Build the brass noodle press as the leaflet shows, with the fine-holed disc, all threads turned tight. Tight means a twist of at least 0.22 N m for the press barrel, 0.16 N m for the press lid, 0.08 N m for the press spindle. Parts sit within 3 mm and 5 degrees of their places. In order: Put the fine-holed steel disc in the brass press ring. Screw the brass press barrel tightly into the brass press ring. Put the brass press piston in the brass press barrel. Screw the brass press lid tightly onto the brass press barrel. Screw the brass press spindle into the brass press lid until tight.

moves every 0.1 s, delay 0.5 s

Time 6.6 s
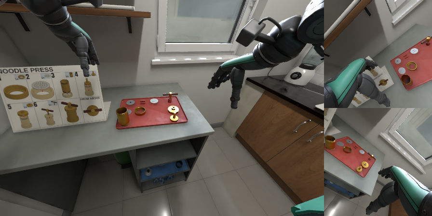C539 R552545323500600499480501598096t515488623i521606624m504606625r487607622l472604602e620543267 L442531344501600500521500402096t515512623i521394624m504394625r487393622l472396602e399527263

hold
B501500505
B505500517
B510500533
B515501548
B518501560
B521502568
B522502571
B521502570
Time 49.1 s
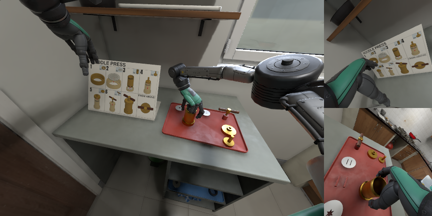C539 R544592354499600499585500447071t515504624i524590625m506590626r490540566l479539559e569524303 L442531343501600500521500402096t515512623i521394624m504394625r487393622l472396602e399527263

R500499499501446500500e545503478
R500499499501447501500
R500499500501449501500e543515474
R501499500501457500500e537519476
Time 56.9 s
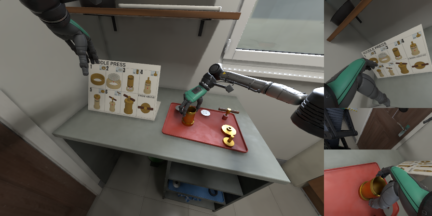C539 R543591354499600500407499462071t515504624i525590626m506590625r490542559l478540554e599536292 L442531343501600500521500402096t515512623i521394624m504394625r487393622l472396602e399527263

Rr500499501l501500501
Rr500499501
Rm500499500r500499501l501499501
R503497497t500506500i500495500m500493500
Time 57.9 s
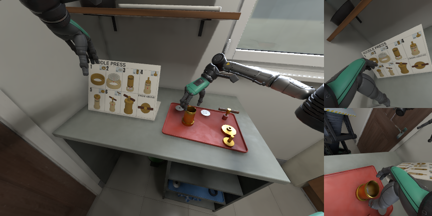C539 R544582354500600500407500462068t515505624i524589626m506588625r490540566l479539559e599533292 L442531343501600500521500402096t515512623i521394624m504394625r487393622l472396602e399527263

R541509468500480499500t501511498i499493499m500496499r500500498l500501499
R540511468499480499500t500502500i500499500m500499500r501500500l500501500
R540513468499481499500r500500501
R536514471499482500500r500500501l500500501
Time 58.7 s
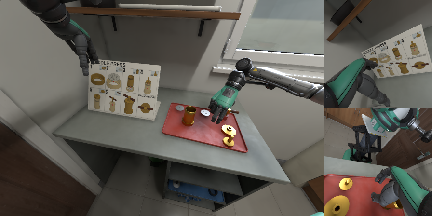C539 R571583332500600501432501427033t515524624i523571625m506572625r490540565l479539559e615534276 L442531343501600500521500402096t515512623i521394624m504394625r487393622l472396602e399527263

R501503499
hold
hold
hold
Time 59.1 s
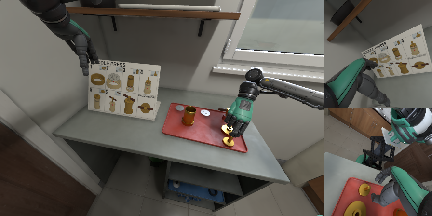C539 R584590322500600500449500414038t515520624i524573626m506573625r490540566l478539560e620536268 L442531343501600500521500402096t515512623i521394624m504394625r487393622l472396602e399527263

hold
hold
R499499500
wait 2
R500500500
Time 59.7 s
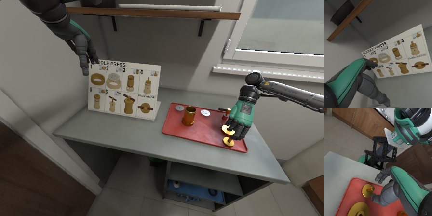C539 R585592321500600500450500413038t515520624i524573626m506573625r490540566l478539560e621536267 L442531343501600500521500402096t515512623i521394624m504394625r487393622l472396602e399527263

hold
Rt500502500i500498500m500499500
R500503500t500506500i500494500m500496500
R500507500
R501511500t500505500i500494500m500496500
R502515499t500505500i500494500m500496500
R501514499499500501500t500504500i500494500m500496500
R501509500t500505500i500494500m500495500
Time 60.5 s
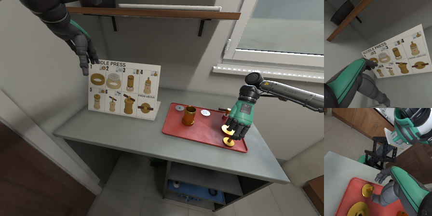C539 R585592321500600500450500413036t515521624i524572626m506573625r490540566l478539560e621536267 L442531343501600500521500402096t515512623i521394624m504394625r487393622l472396602e399527263

R501504500500500500500t500504500i500494500m500496500
Rt500505500i500494500m500495500
R500500499t500505500i500494500m500495500
Rt500505500i500493499m500495500
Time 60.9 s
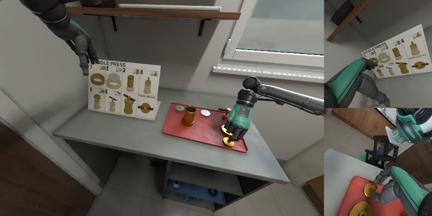C539 R585597321500600500450500413022t515528625i524564626m506567625r490540566l478539560e621537268 L442531343501600500521500402096t515512623i521394624m504394625r487393622l472396602e399527263

Rt500500499i500498499m500495500
Rt500500499m500495500
Rt501508498i499495499m500498499r500500499
Rt502516496i498492498m500497498r500500497l501500497
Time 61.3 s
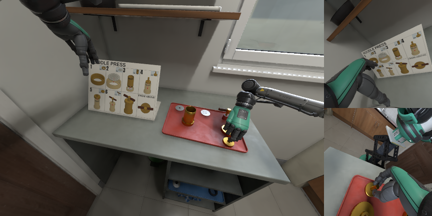C539 R586599321500600500450500413011t515533625i524557626m506562625r490540566l478539560e620537268 L442531343501600500521500402096t515512623i521394624m504394625r487393622l472396602e399527263

Rt502519494i498491497m500496497
Rm500494497r500500497
Ri498492497m499492496r500500497l501500498
Rt502515495r500500497l501500498
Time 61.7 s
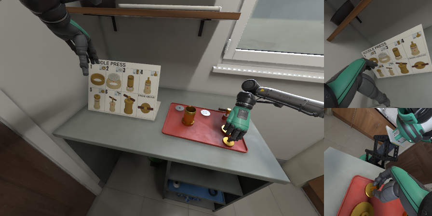C539 R586599321500600500450500413008t515533624i524555625m506557626r490540566l478539560e621537268 L442531343501600500521500402096t515512623i521394624m504394625r487393622l472396602e399527263

Rr500500497l500500498
Rr500500497l500500498
hold
R500495500r500501497l500501498
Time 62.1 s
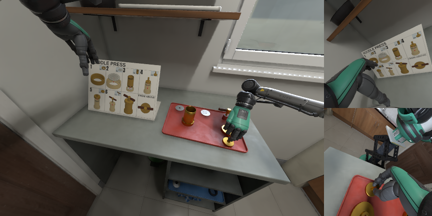C539 R586599321500600500450500414004t515537624i524553626m507559625r490540563l479539557e620537268 L442531343501600500521500402096t515512623i521394624m504394625r487393622l472396602e399527263

R499488500
R495476503e499493502
R489464508m500491496r499501499l500501498e495490509
R480461515t502516494m500490495
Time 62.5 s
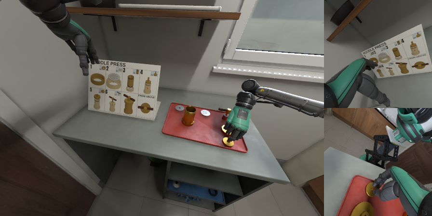C539 R586599321500600500450500414003t515537624i524551625m505558625r490540559l479540554e620537268 L442531343501600500521500402096t515512623i521394624m504394625r487393622l472396602e399527263

R471466521t502518494i497492497m500489495r500501499
R465472526t503520492i497491496m500488494r500502499
R463476528
R462481529
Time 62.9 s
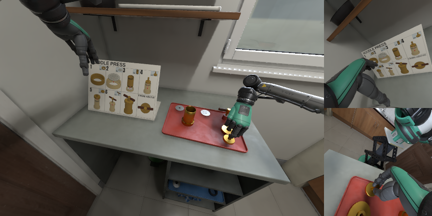C539 R584592322500600500450500414003t515537624i524551625m505559625r490541557l479541552e620536268 L442531343501600500521500402096t515512623i521394624m504394625r487393622l472396602e399527263

R461483529
R460486529
R460488530
R462492529
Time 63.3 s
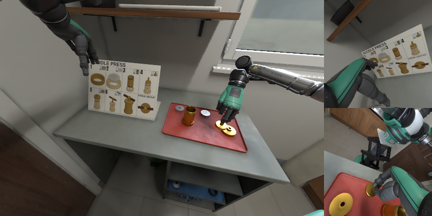C539 R572579331500600499450500414002t515538624i523551625m505559625r490543556l478541551e614533278 L442531343501600500521500402096t515512623i521394624m504394625r487393622l472396602e399527263

R466495525
R477500517
R488504510
R496505504
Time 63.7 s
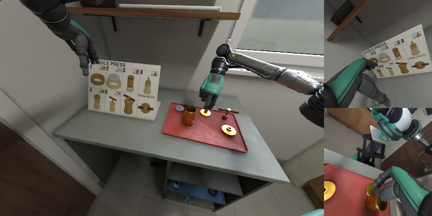C539 R556573344500600499450499414002t515538624i524552625m505559625r490543556l478541551e599530291 L442531343501600500521500402096t515512623i521394624m504394625r487393622l472396602e399527263

hold
hold
hold
hold
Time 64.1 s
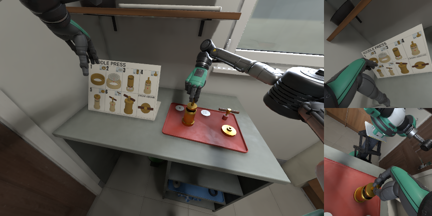C539 R544571353500600499450500414002t515538624i524552625m505559625r490543556l478541551e582529300 L442531343501600500521500402096t515512623i521394624m504394625r487393622l472396602e399527263

Rt502519492m500487493
R502501499
R504503499500500501500
R503504499
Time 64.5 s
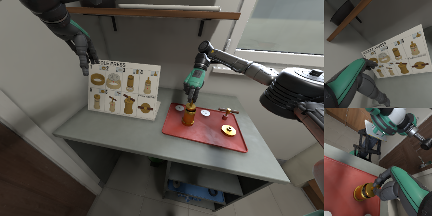C539 R543573354500600500450500414002t515538624i524552625m505559625r490543556l478541551e580529301 L442531343501600500521500402096t515512623i521394624m504394625r487393622l472396602e399527263

R501504499
R500504499
R500504500
R500504500
R499503500
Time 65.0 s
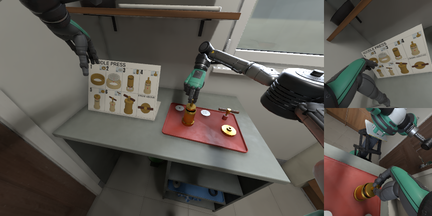C539 R543573354500600500450500414002t514538624i524551625m506559625r490543556l478541551e581530301 L442531343501600500521500402096t515512623i521394624m504394625r487393622l472396602e399527263

R500502499
hold
hold
hold
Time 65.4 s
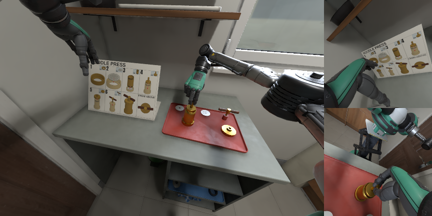C539 R544576354500600500450500414002t514538624i524551625m506559625r490543556l478541551e582531301 L442531343501600500521500402096t515512623i521394624m504394625r487393622l472396602e399527263

R499504500
R499511500
R499517500
R500518500
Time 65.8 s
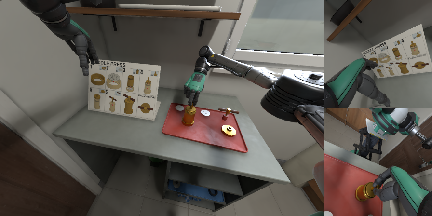C539 R544577354500600500450500414002t514538624i524551625m506559625r490543556l478541551e582531301 L442531343501600500521500402096t515512623i521394624m504394625r487393622l472396602e399527263

R499515500
R499510499t502519493i498492497m499486493
R500504499
hold
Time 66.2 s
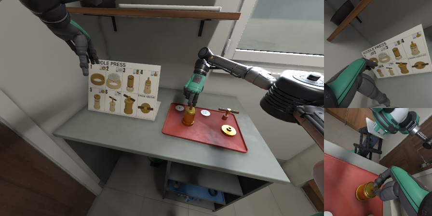C539 R544579354500600500450500414002t514538624i524551625m506559625r490543556l478541551e582532301 L442531343501600500521500402096t515512623i521394624m504394625r487393622l472396602e399527263

R500499500
hold
Rt501514495i499496498m501489494
R500499500500501499500t500505499i500499500m501496499
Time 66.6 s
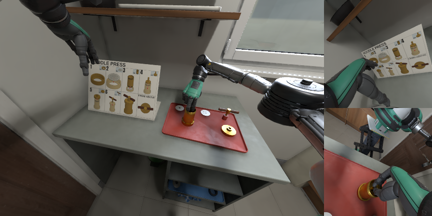C539 R543586354500600500450500414002t514538624i524551625m506559625r490543556l478541551e581535301 L442531343501600500521500402096t515512623i521394624m504394625r487393622l472396602e399527263

R500499499500502499500t500499500i500501500m500501500
R500495499500501500500t500499500i500502500
R501490499500498500500t500499500i500503500m499502500
R505486498500497500500t500498499i500503500m500502499e501491500
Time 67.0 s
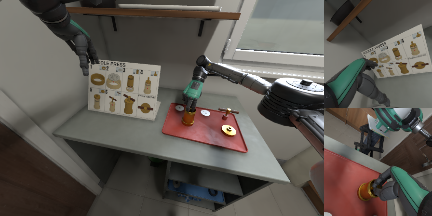C539 R544586354500600500450500414000t515539624i523549625m504558625r490543556l478541551e582535301 L442531343501600500521500402096t515512623i521394624m504394625r487393622l472396602e399527263

R511487496500495500500t500493500i500512501m500507500r500498504l500500502
R525493492500487500500t500488500i500515500m501512500r500499503l500499503
R539499488500478500500t501484500i500520500m502516500r500498507l501498506e517494492
R546505485500472500500t501482500i500520500m502517500l500499504e519483490
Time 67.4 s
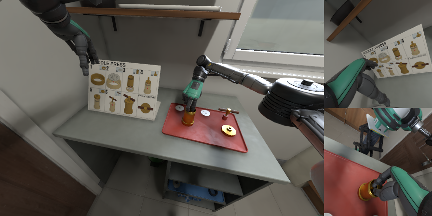C539 R544586354500600500448500414004t514536624i524550625m504561626r490543556l478541551e582535301 L442531343501600500521500402096t515512623i521394624m504394625r487393622l472396602e399527263

R548508485500469500500t500481500i500520500m501518500r500500504e519479488
R549510484500468499500t500481500i500519500m500518500r500500502l500500502e521483486
R549512484500468499500t500482500i500517500m500518500r500500502e524490484
R548515485500467499500t500487500i500512500m500511500
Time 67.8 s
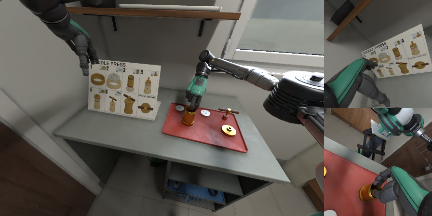C539 R549581352500600500458500409018t514530624i524561625m504567625r490542559l478541552e584532300 L442531343501600500521500402096t515512623i521394624m504394625r487393622l472396602e399527263

R547518486500468499500t500493500m500504500r500500502l501500501
R541521488500472499500m500499500l501500501
R532521490500477499500i500501500
R519518493500486499500l500500501
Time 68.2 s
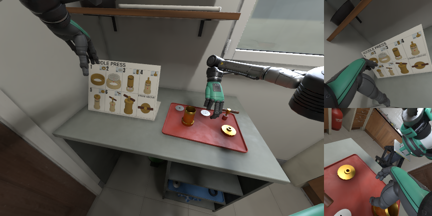C539 R569584346500600500499500400065t515508624i524586625m506590625r490541564l478540557e593525295 L442531343501600500521500402096t515512623i521394624m504394625r487393622l472396602e399527263

R509513497500494499500
R503508499
hold
R500500500
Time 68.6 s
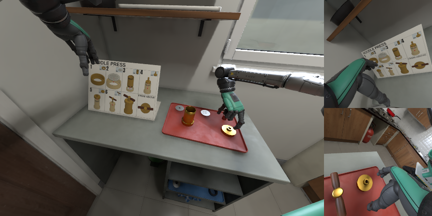C539 R588591340500600500543500410088t515495624i524598625m506600626r490541566l479539559e604525287 L442531343501600500521500402096t515512623i521394624m504394625r487393622l472396602e399527263

hold
hold
R500505500t500503500i500497500m500498500
R501511499t500505500i500494500m500496500
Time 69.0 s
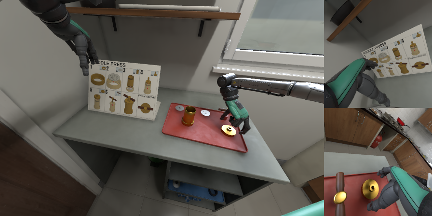C539 R593598338500600500555500416088t515495624i524598625m506599626r490541566l479539559e607527285 L442531343501600500521500402096t515512623i521394624m504394625r487393622l472396602e399527263

R502518499500500501500t500505500m500496500
R502520499t500505500i500495500m500495500
R501516499t500505500i500494500m500495500
R500510500t500505500i500494500m500495500
R500505500t500505500i500495500m500495500
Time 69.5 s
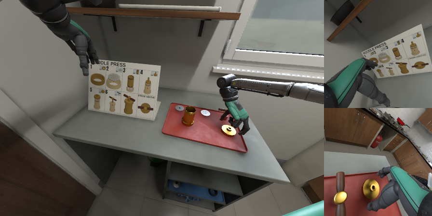C539 R593599338501600500554500416085t515497624i524596625m506598626r490541566l479539559e607528285 L442531343501600500521500402096t515512623i521394624m504394625r487393622l472396602e399527263

Rt500505500i500494500m500495500
Rt500505500m500495500
Rt500499500i499500500m500495500
Rt500499500i500501500m500495500
